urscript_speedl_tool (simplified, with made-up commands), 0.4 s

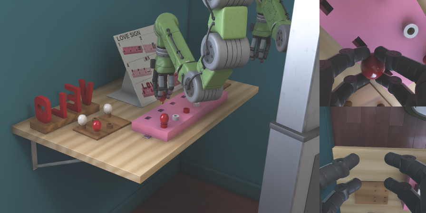R 437 558 1843, 0 100 0, -49 0 -87, 30, tips 18 -23 146, 18 23 147, -18 23 146, -18 -23 147. L 33 623 1548, -1 100 0, 28 0 -96, 4, tips 19 9 145, 18 -11 146, -18 -10 146, -18 11 146. Base. Camera 732, 2 40 92, 100 -4 0

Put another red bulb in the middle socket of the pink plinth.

right: speedl(in_tool([0.000, -0.001, 0.000, 0.00, 0.00, 0.00]), a=5)
right: rq_move(195)
right: set_thumb([0.000, 0.000, 0.000])
right: set_index([0.000, 0.000, 0.000])
right: set_middle([0.000, 0.000, 0.000])
right: set_ring([0.000, 0.000, 0.000])
left: speedl(in_tool([0.172, 0.029, -0.005, -0.01, 0.01, -1.74]), a=5)
left: rq_move(255)
left: set_thumb([0.000, 0.000, 0.000])
left: set_index([0.000, 0.000, 0.000])
left: set_middle([0.000, 0.000, 0.000])
left: set_ring([0.000, 0.000, 0.000])
set_base([0.000, 0.000, 0.000])
